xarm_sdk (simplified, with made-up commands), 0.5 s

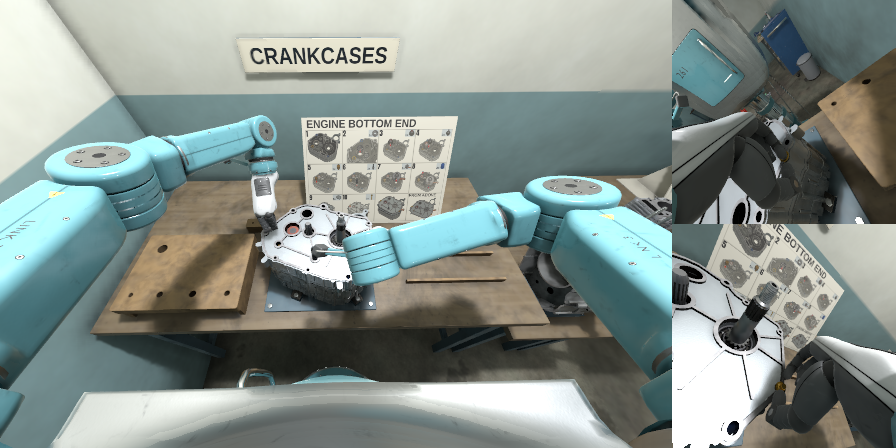R 380 -92 181, 0 0 -100, 87 -50 0, 11, tips 17 27 106, 18 62 107, 7 44 65. L 491 163 182, 1 0 -100, 98 19 1, 2, tips 17 -31 106, 20 -53 102, 7 -43 74. Base. Camera 128 -1 652, 61 -1 -79, -2 -100 0
right.set_servo_cartesian([380.3, -91.5, 181.1, 179.9, 0.1, 60.2])
right.set_gripper_position(95)
right.move_thumb(16.6, 27.1, 106.4)
right.move_index(18.0, 61.8, 107.0)
right.move_middle(6.6, 43.8, 64.8)
left.set_servo_cartesian([490.7, 162.8, 182.4, 179.6, -0.1, 100.9])
left.set_gripper_position(16)
left.move_thumb(17.3, -31.1, 106.4)
left.move_index(19.8, -52.6, 102.3)
left.move_middle(6.7, -43.3, 74.2)
base.move(0.0, 0.0, 0.0)

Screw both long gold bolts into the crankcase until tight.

right.set_servo_cartesian([380.2, -91.1, 180.9, 180.1, 0.1, 82.9])
right.set_gripper_position(0)
right.move_thumb(17.9, 37.0, 103.1)
right.move_index(19.0, 53.7, 103.9)
right.move_middle(6.3, 43.5, 67.1)
left.set_servo_cartesian([480.7, 157.6, 180.8, 180.0, -0.3, 122.8])
left.set_gripper_position(174)
left.move_thumb(17.2, -30.8, 106.3)
left.move_index(13.6, -88.7, 112.8)
left.move_middle(6.6, -43.2, 74.3)
